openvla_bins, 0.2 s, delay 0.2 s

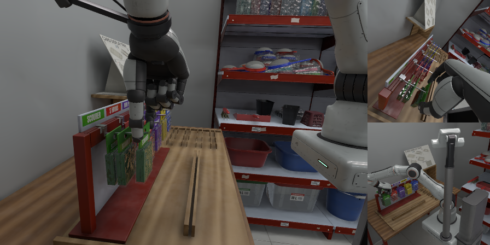R -83 7 428, -10 96 25, 11 -24 96, 43, tips 21 23 177, 22 109 178, 9 64 89, -14 60 80, -31 60 72. Base. Camera 356, 4 -97 -24

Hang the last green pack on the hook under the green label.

123 131 129 128 128 128 51 128 128 128 128 128 128 128 128 128 128 128 128 128 128 128 128 128 128
